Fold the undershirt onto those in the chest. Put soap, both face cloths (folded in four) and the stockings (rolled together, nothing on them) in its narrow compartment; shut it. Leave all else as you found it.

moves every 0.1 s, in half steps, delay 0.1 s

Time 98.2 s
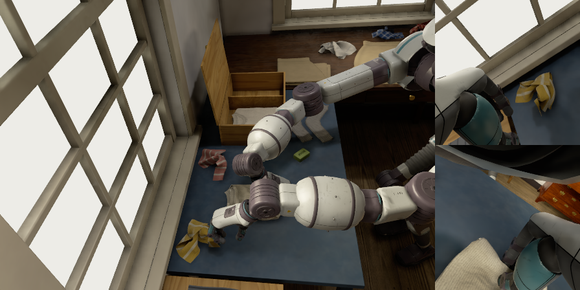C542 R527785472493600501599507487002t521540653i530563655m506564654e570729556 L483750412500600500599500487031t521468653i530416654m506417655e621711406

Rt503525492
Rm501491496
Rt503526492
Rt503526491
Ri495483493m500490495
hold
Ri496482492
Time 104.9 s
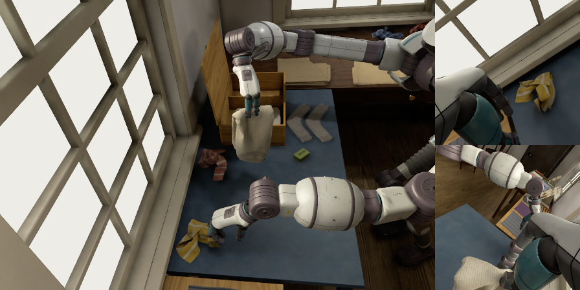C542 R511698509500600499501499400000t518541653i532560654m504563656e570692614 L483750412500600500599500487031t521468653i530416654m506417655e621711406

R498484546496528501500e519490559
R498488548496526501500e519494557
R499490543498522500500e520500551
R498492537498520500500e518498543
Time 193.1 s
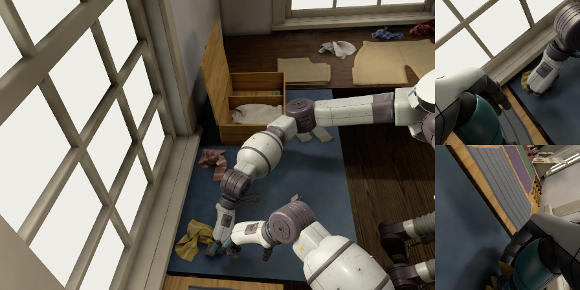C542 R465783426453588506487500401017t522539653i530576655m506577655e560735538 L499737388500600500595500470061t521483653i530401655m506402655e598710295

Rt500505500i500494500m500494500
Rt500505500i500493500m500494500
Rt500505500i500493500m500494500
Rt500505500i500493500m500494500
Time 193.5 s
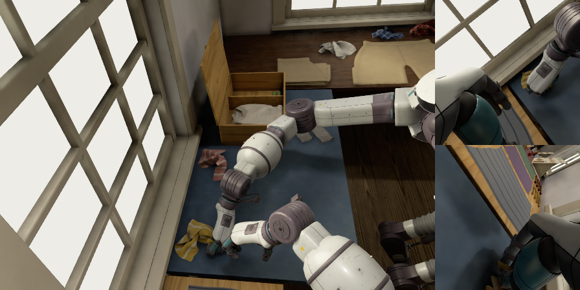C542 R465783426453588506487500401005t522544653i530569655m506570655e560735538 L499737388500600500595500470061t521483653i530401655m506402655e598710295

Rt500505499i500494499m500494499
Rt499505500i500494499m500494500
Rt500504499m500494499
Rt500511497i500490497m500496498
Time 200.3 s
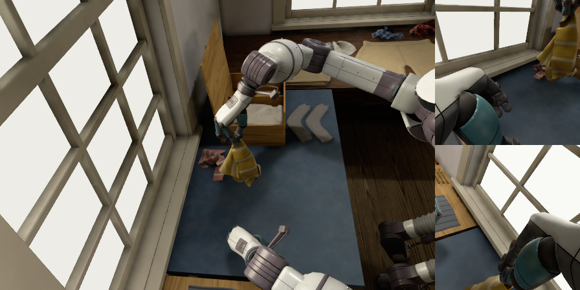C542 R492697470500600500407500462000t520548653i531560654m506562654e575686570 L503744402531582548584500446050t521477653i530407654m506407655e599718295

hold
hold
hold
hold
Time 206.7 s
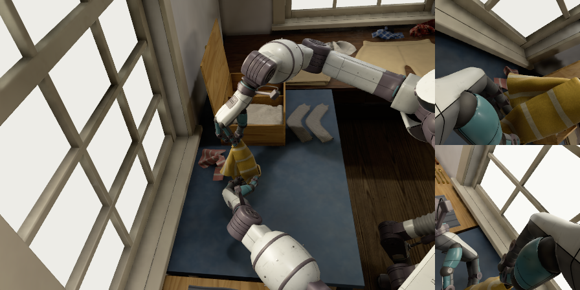C542 R492697470500600500407500462000t520548653i531560654m506562654e575686570 L502745465554519582578453459034t522470653i530414654m506416655e569731321

Lt500495500m500505500
Lt500495500i500504500m500505500
Lt500495500i500504501m500505500
Lt500495500i500504500m500505500
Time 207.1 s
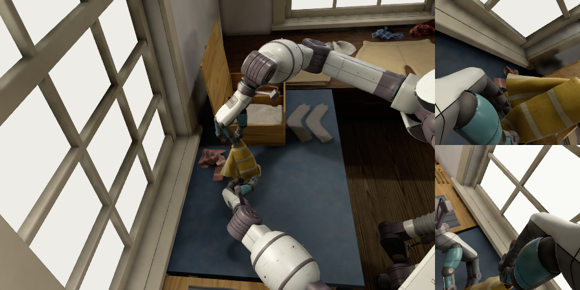C542 R492697470500600500407500462000t520548653i531560654m506562654e575686570 L502745465554519582578453459023t522464653i530419654m506423655e569731321

Lt499495500i500505500m500505500
Lt499495500i500506500m500505500
Lt500495500m500506500
Lt500495500i500505500m500506500
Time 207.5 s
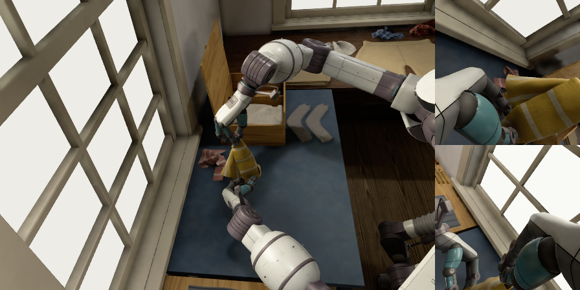C542 R492697470500600500407500462000t520548653i531560654m506562654e575686570 L502745465554519582578453459012t521458653i530425655m506429655e569731321

Lt500495500i500506500m500506500
Lt500495500i500506500m500506500
Lt500495500i500506500m500506500
Lt500495500i500507500
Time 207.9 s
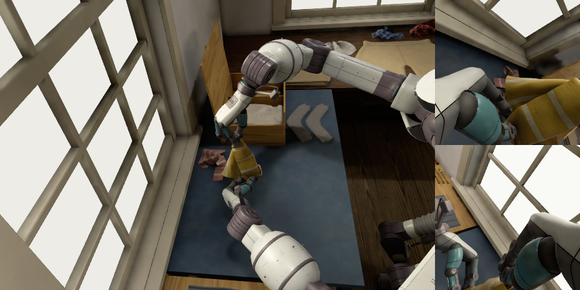C542 R492697470500600500407500462000t520548653i531560654m506562654e575686570 L502745465554519582578453459000t521453654i530431655m506436655e569731321

Lt500495500i500507500
Lt500493499i500507498m500502499
Lt500491497i499507497m500503498
Lt502482493i499513495m501507496
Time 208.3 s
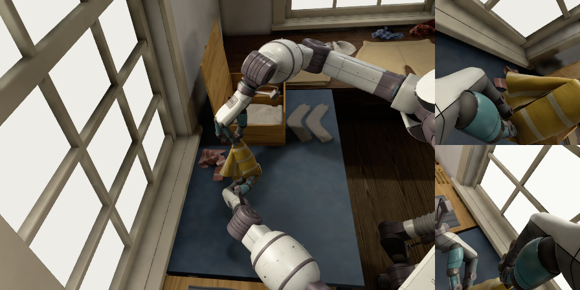C542 R492697470500600500407500462000t520548653i531560654m506562654e575686570 L502745465554519582578453459000t521451655i531434656m506438655e569731321

Lt503473489i498519492m501510495
Lt503471488i499520492m501510495
hold
hold
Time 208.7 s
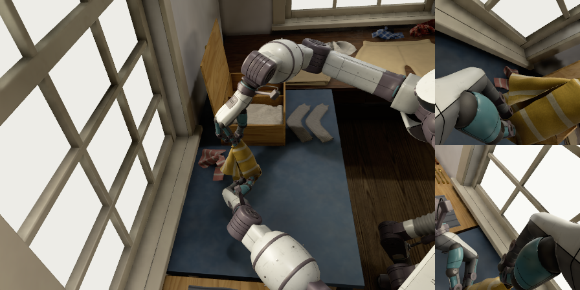C542 R492697470500600500407500462000t520548653i531560654m506562654e575686570 L502745465554519582578453459000t522450654i533436655m505440654e569731321

Li493516493
hold
hold
L500500500i497519491
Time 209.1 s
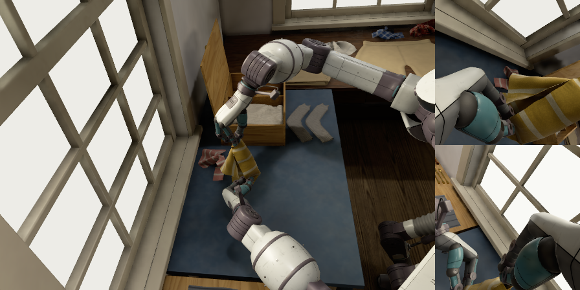C542 R492697470500600500407500462000t520548653i531560654m506562654e575686570 L502745465554519582578453459000t521448653i530435656m505440654e569731321

Li499521491
hold
hold
hold
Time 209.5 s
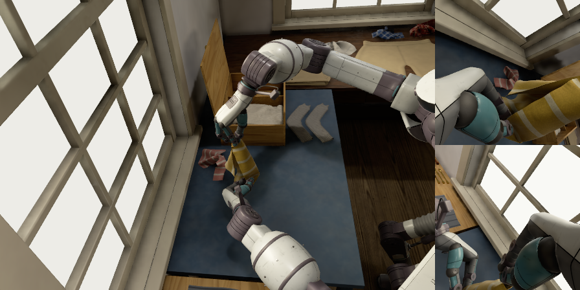C542 R492697470500600500407500462000t520548653i531560654m506562654e575686570 L502745465554519582578453459000t518448653i526433656m505438656e569731321

hold
R501500506498500500500 L499498496498502502500
R502500510496502499500 L498494492495504507500
R502502518493502497500 L497488488490506510500
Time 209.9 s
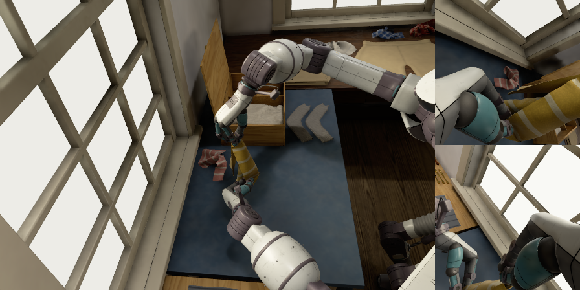C542 R493697470500600499407500462000t520548653i531560654m506562654e575686570 L502745464555520581578453459000t518448653i526433656m505438656e569731321

R503502522491502496500 L497484486488508513500
R502504528489502494500 L495484485485510518500
R503504530489504494500 L494482483484510520500
R504506528487504495500 L494480483484510520500
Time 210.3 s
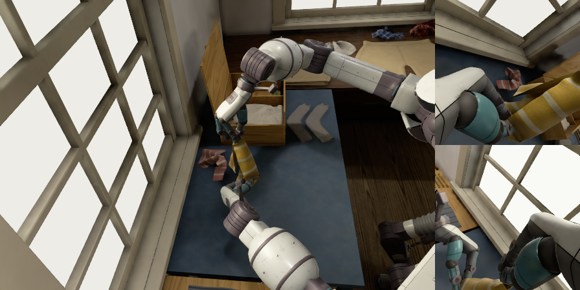C542 R493698475503600493407500464000t520548653i531559654m506562654e577689574 L501742461557532576580458458000t518448653i526433656m505438656e568727321

R506506527487504495500e519518529 L497480484484510518500
R506506527487504495500e521516530 L497478486484510520500
R506504525489502494500 L495478487482510520500
R506510525489502494500 L497480486482510520500
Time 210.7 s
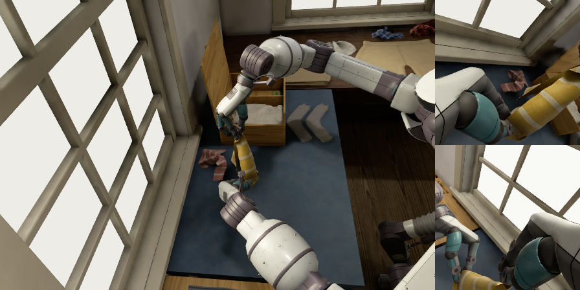C542 R495699480506598484406500466000t520548653i531559654m506562654e581693580 L500739458556548568583465457000t518448653i526433656m505437656e567721322

R503508524487504497500 L495476489482510520500e495464503
R504510526487504497500 L497480488482508518500e495462503
R507508523487504495500 L496478491482508518500e493460506
R507512523487504495500 L496478491482508520500e497468503
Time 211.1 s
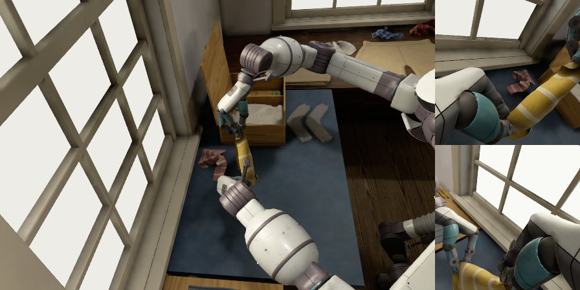C542 R496701484508597475405500468000t520548653i531559654m506562654e584697585 L499736455552563558585471456000t518448653i526433656m505437656e566715322

R505512521487504495500 L494476491482506520500
R507514523489504494500 L496478491482506520500
R509516521489504494500 L496478491482506520500
R509514521487504497500 L496478493480506521500
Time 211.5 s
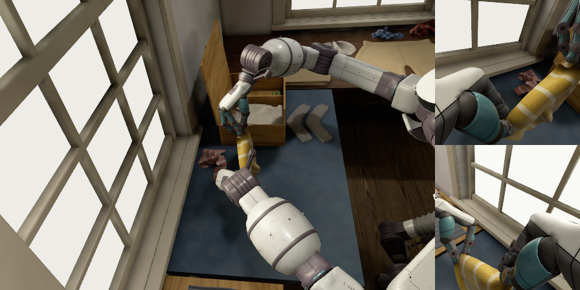C542 R497703489511593466404500471000t520548653i531559654m506562654e589702590 L498731452543578546586478455000t518448653i526433656m505437656e565707323

R506516519487504497500 L497476495480506519500
R506518519487504497500 L498476500482504518500
R506518517487504497500 L498478500482504520500
R505520515487504497500 L498478502482504520500
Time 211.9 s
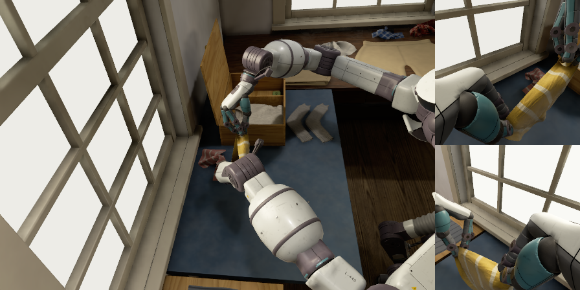C542 R499706492512590458404500473000t520548653i530559654m506562654e593706593 L497728451535587536587484454000t518448653i526433656m505437656e564703325

R505518513487504497500 L500476502480504521500
R505522515487504495500 L501476504482504520500
R505522513487504495500 L501478504482502520500e498462509
R505526513487504497500 L501478504482502520500e498466509
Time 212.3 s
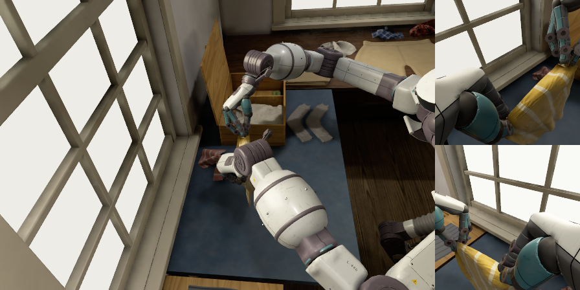C542 R500710494513585450403500476000t520548653i530559654m506562654e597711597 L496723451522595524588491454000t518448653i526433656m505437656e563697327

R505524511487504497500 L501478504482502520500e497464513
R504524509489504496500e522518516 L501480504484502518500e496474511
R504518507491502498500 L501482504485500516500
R503512505494502499500 L502486502490500512500
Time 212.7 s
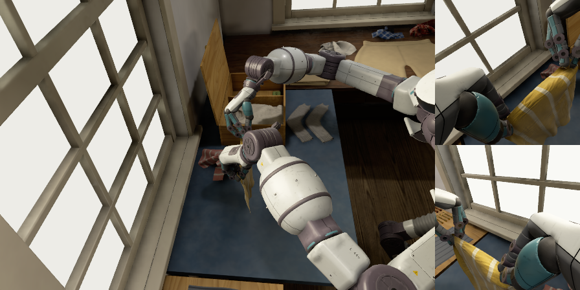C542 R501715496513581443402500478000t520548653i530559654m506562654e601717600 L496719451510599512588497453000t518448653i526433656m505438656e562691329

R503514503494502499500 L502494500492500508500
L500496500
L500498500498500502500
L500500500
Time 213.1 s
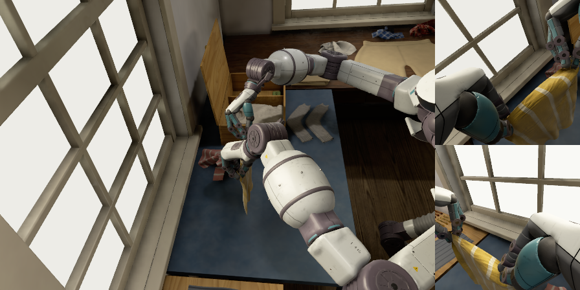C542 R501716496513579440402500479000t520548653i530559654m506562653e603718602 L496718451505600507589499454000t518448653i526433656m505438656e562688330

hold
hold
hold
hold
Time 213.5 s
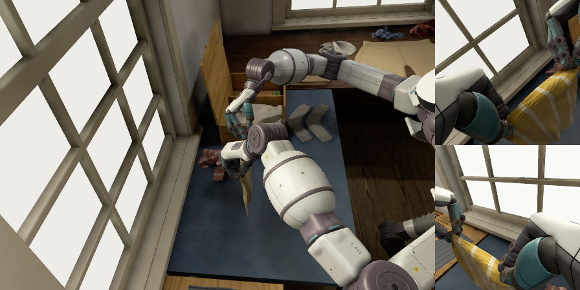C542 R501716496513579440402500479000t520548653i530559654m506562653e603718602 L496718451504600508589500454000t518448653i526433656m505438656e562688330

hold
hold
hold
hold
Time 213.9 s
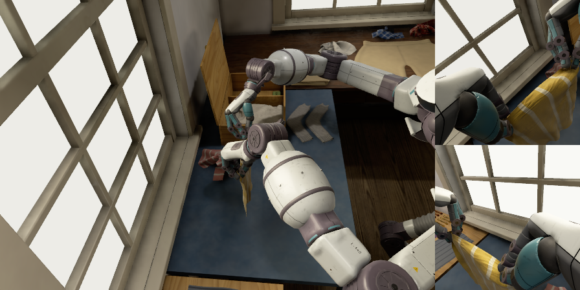C542 R501716496513579440402500479000t520548653i530559654m506562653e603718602 L496718451504600508589500454000t518448653i526433656m505438656e562688330

hold
hold
hold
hold
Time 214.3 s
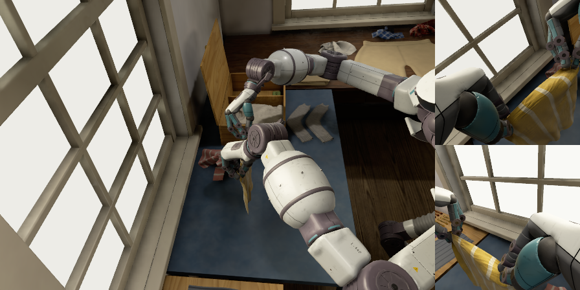C542 R501716496513579440402500479000t520548653i530559654m506562653e603718602 L496718451504600508589500454000t518448653i526433656m505438656e562688330

hold
hold
hold
R510500498500498500500 L510502498500502500500
R522502497 L521502495
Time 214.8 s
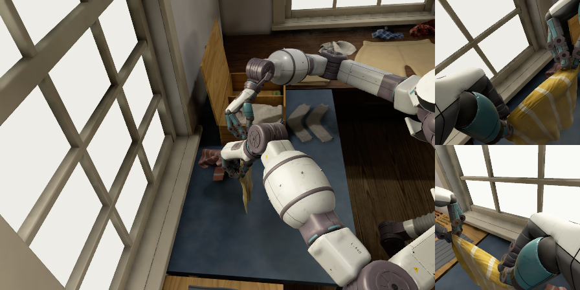C542 R501716496513579440402500479000t520548653i530559654m506562653e604718602 L496718451504600508588500453000t518448653i526433656m505438656e562688330

R536502496500496500500 L535502492500504500500
R546504494500496500500 L545502490500504500500
R554506492500494498500 L553508488500506500500
R558510493500494498500 L559512487500506500500e524504470
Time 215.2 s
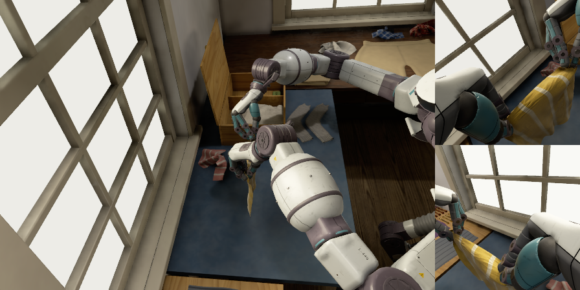C542 R508717495514579440403499476000t520548653i530559653m506562653e607719604 L503719449504600508587500451000t518448653i526433656m505438656e564689327

R560512493500494500500e536500523 L561514489500506498500e524500470
R562514492500494500500e538498522 L561512489500504498500e525500472
R562512494500494500500 L561514490500504500500
R562516494 L561516490500504500500
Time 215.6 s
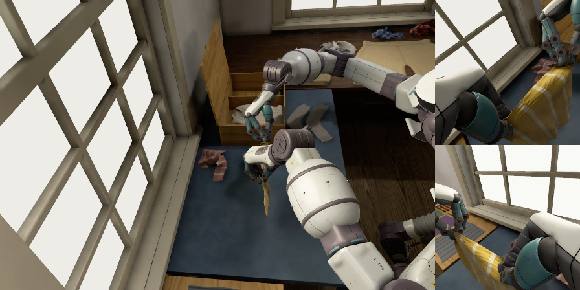C542 R521720494516579441404499473000t520548653i530559653m506562653e614719608 L515721447504600508586500448000t518448653i526433656m505437656e569690321

R560518493500496498500 L559518491500504498500
R560520493500496498500 L557520491500504498500
R558522493500496498500 L558524493500504498500e520506479
R554526494500496500500 L554528494e520508477
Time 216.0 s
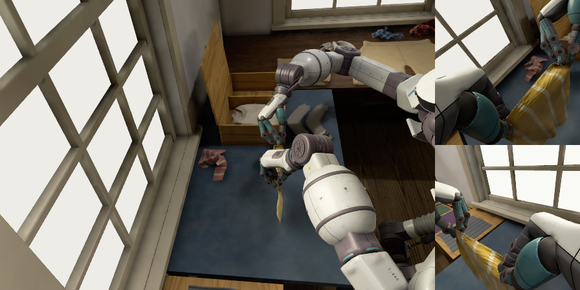C542 R534724492518579441404500470000t520548653i530559653m506562653e623720613 L529726445505600508584500446000t518448653i526433656m505437656e574692314

R538538496 L540538495500504500500e515508486
R518552498 L520550496e510520488
R494558501500498498500 L494558499e499524496
R478558503 L476558503500500498500
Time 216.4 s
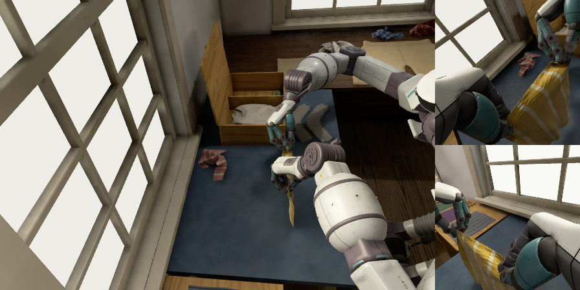C542 R539733491519579442405500469000t520548653i530559653m506562653e628723614 L534735444504600508583501444000t518448653i526433656m505437656e576696312

R464550506500500500500 L462552504500498498500
R456544506500502500500e484514491 L454542506
R448536507500504500500 L448534505500496500500
R446532508500506500500 L446532506
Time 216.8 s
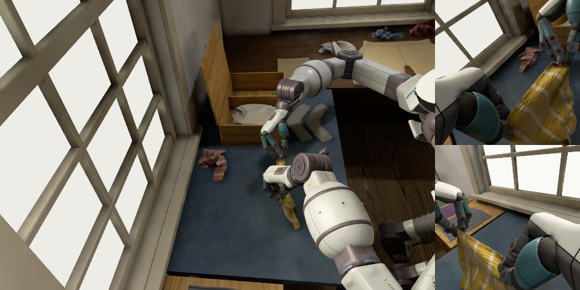C542 R532741492519579441405500469000t520548653i530559653m506562653e626726613 L527743445505600507584499445000t518448653i526433656m505437656e574699313

R446534508 L446532506500496502500
R446534506500504500500 L446532506500496502500e485510514
R446534508500506500500 L446534506500494502500
R448534507500508502500e479510486 L446534506500492502500
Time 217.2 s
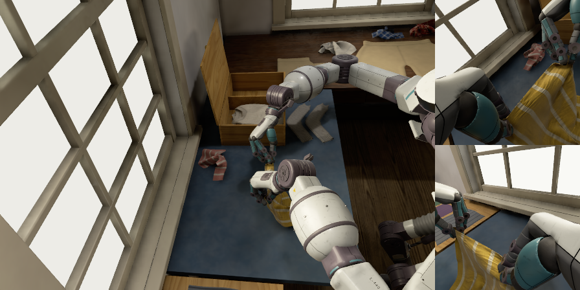C542 R521748494518578440404501472000t520548653i530559653m506562653e621730610 L516750446505600507585499448000t518448653i526433656m505437656e570702317

R450536507502508502500 L448536507500492502500
R450536507500508502500 L450536507500494500500
R450538507 L450538505500494500500
R448538507500506500500 L448536505
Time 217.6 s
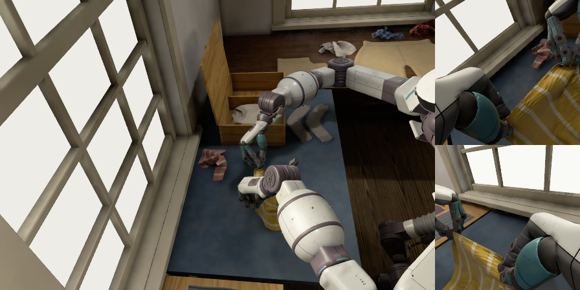C542 R511755495515579440403500477000t520548653i530559653m506562653e616732607 L505757448505600508588499452000t518448653i526433656m505437656e567705321

R448538505 L448536505
R448536507502502500500 L448536505498498500500e479510527
R448536507502502498500 L448534507497498497500e477506528
R450534507503502493500e464508475 L448534507497500495500e476506532
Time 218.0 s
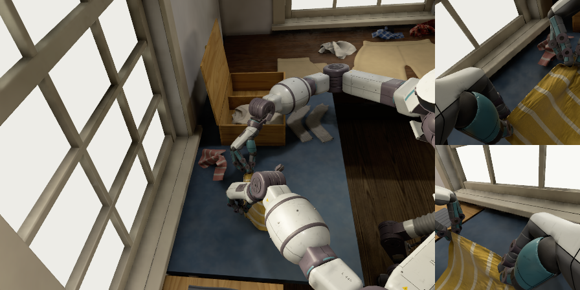C542 R499763497515579440402501478000t520548653i530559653m506562653e609737602 L494765450506600507588498453000t518448653i526433656m505437656e562708327

R456534504502500491500e466508475 L454534506496500493500
R460524505503500493500e468500476 L460524505497500495500
R472522502503500493500 L472520502497500495500
R480512504503502495500 L480514502497500497500
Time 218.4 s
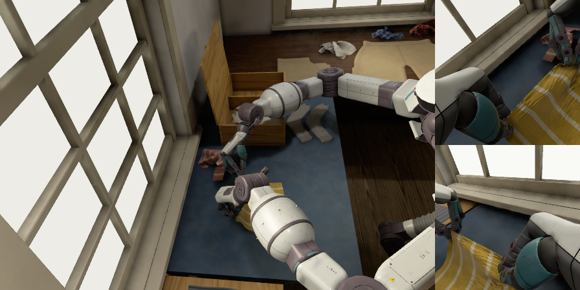C542 R491769498519578441403507478000t520548653i530559654m506562653e604738598 L486770451511599505588493453000t518448653i526433656m505437656e558710332

R490506502 L488506503
hold
hold
R500500500
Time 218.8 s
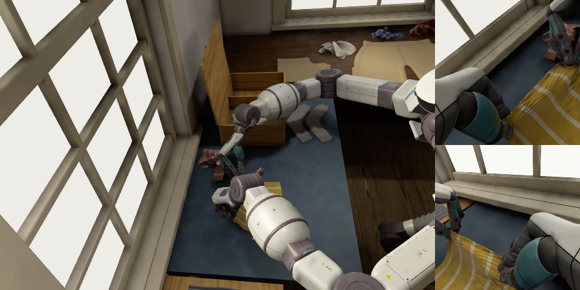C542 R490770498520579441403509479000t520548653i530559654m506562653e602738596 L484771451512599504588491453000t518448653i526433656m505437656e557710335

hold
hold
R506496499500500502500 L506496499500500502500
R514492499499498504500 L516490497501500504500
R524488499500496508500 L528484496504502507500
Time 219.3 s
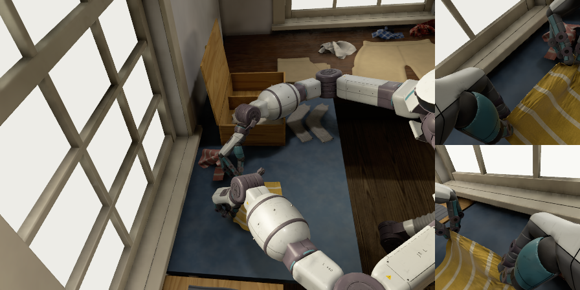C542 R490770498519579442403508479000t520548653i530559654m506562653e602738597 L484771451512599504588492453000t518448653i526433656m505437656e557710334

R532488497502496510500 L536480496504504509500
R538488496503494514500 L544484496506506509500
R540492495503494514500 L548488495507506511500e527498465
R542498497503492514500 L552494493507506511500
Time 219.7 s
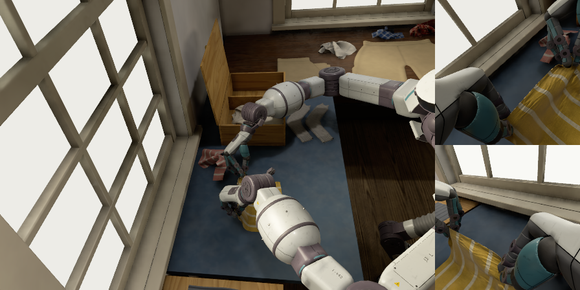C542 R495768498515581443403502476000t520548653i530559653m506562653e607738600 L491768450506600506587498451000t518448653i526433656m505437656e561711329

R542500497503492514500 L552494495505508511500
R542504497503492514500 L554500492504508509500
R540504497503492514500 L554500494504510509500
R538508498505492511500 L552506495505508511500
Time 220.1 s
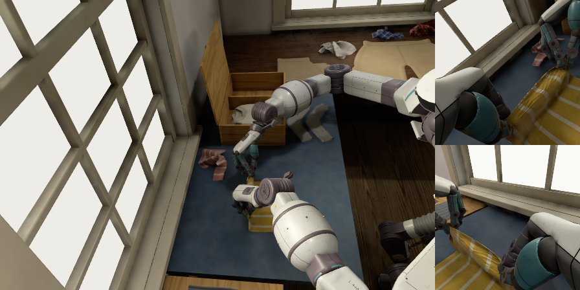C542 R504768497510584446405493471000t519548653i530559653m506562653e614738604 L501767449498599510584507447000t518448653i526433656m505437656e567711321

R536512496505494511500 L550510493505508511500e530508469
R534514497505494513500e526496517 L550518493505508511500
R534518497505494513500 L546524494502508510500
R534520498507494513500 L544530494502506510500
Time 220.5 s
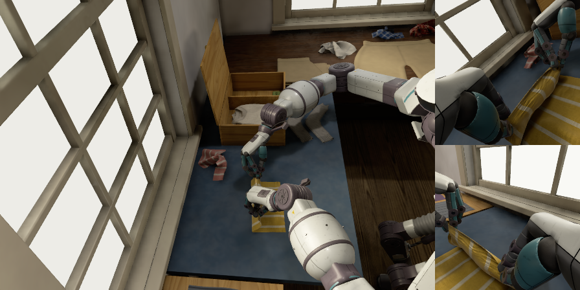C542 R511770496505586449407485467000t519548653i530558653m506562654e619738607 L511769448491599514580516443000t518448653i526433656m505437656e573714314

R534524497507494513500 L542532495502506510500
R532528497505496513500 L542536495504506509500
R532530497505496511500 L538536496502504510500
R528528498504498509500 L530534497502504508500
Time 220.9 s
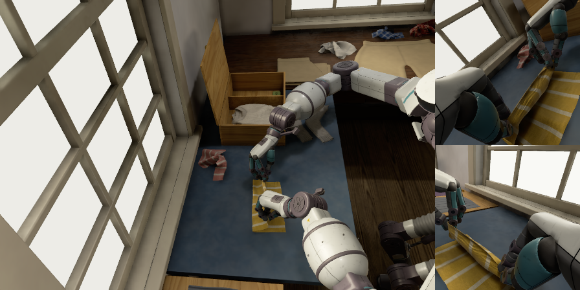C542 R517775496498588453410478463000t519548653i530558653m506562654e625739610 L519775447484597516577522440000t518448653i526433656m505437656e578719310

R522524499504498509500 L524530497502502508500
R516518500 L516524497e512510491
R512514499501498504500 L512518497501502504500
R504506501
